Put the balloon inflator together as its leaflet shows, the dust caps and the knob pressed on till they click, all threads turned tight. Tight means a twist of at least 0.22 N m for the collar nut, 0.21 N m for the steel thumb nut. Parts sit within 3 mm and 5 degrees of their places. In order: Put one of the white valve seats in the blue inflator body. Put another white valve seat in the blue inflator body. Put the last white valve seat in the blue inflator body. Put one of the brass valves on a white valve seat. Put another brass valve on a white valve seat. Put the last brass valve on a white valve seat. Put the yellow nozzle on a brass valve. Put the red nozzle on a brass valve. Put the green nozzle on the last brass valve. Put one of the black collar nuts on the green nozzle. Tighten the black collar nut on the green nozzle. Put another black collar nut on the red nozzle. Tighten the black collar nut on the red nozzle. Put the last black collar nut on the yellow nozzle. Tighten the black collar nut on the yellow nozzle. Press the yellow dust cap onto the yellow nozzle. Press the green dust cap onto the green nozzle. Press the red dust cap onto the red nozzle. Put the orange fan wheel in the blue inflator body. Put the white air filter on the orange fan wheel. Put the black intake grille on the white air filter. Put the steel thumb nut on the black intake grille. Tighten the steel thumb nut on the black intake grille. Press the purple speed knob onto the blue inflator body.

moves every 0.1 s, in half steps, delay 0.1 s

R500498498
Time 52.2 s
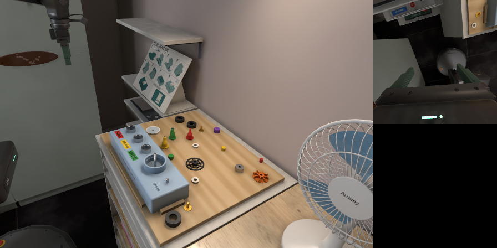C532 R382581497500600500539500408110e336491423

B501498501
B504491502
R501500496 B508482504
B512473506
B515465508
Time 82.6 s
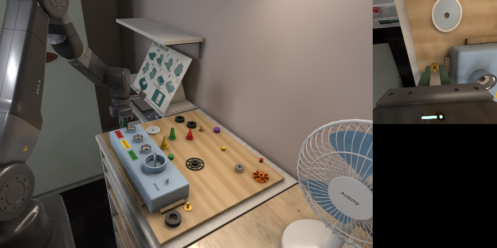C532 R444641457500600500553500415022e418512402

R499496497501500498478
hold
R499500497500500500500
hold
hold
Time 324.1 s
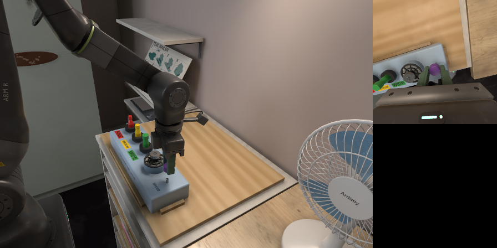C532 R494617375500600500533500406027e433493353

R497518497
hold
hold
hold
hold
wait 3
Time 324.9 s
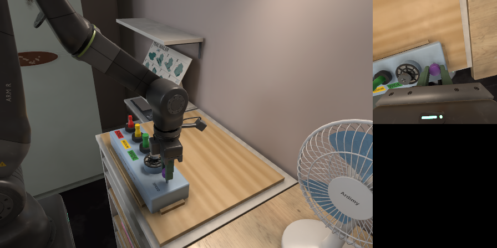C532 R493620374500600500533500406027e434493354

hold
R500500500
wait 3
R497510501
R497522501
R498526499
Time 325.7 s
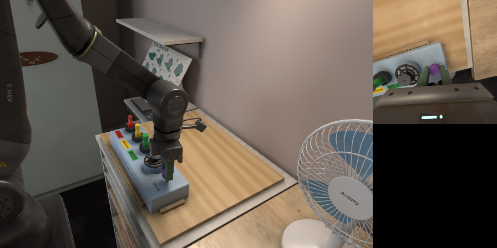C532 R493622375500600500533500406027e435494354

R498524499
R498524499
R498522499
R498522499
R498526499
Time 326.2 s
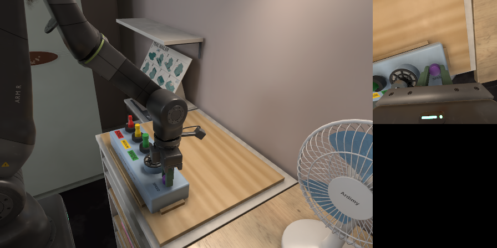C532 R493627375500600500533500406027e439495357

R498528499
hold
hold
hold
R498510499
R498500499
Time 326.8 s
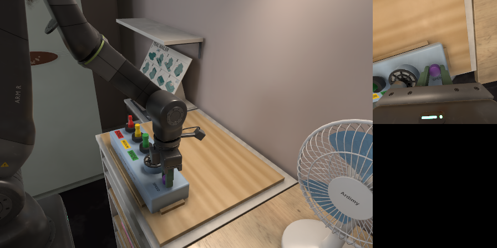C532 R493628375501600500533500406027e440496358

R498496499
hold
hold
R498496499500500500511
hold
hold
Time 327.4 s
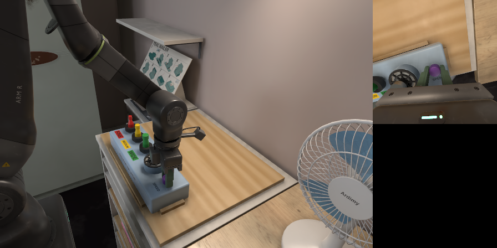C532 R493628375500600500533500406027e439496357

hold
hold
hold
R498482499
R498458499
R494424504500498500500
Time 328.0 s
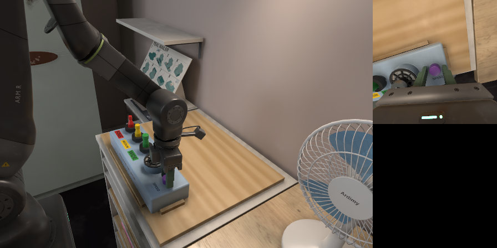C532 R493626375500600500533500406038e438495356

R489402513500496500540
R472404537500488500540
R456418561500482500540
R449432573500478500540
R453444568500478500540
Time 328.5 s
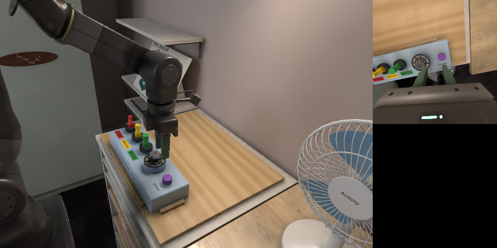C532 R488604382501600500541500409038e422490348

R463462551499484502540
R476476532499490502532
R488490515
hold
hold
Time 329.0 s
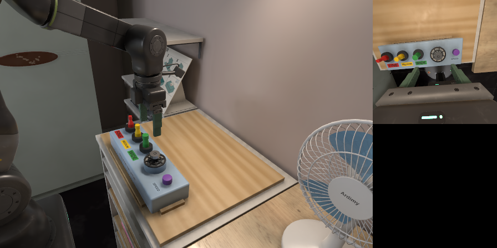C532 R480594394500600499552499415092e416489346

hold
hold
hold
hold
hold
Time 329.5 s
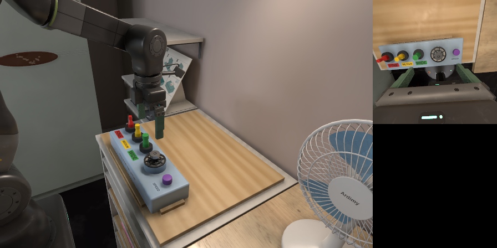C532 R480594394500600500552500415110e416489346

hold
hold
hold
hold
hold
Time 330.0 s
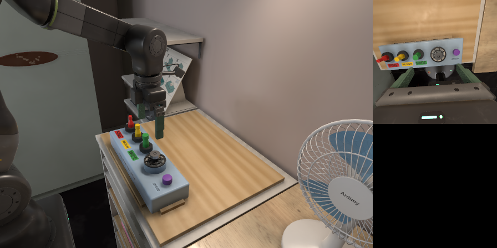C532 R480594394500600500552500415110e416489346

done
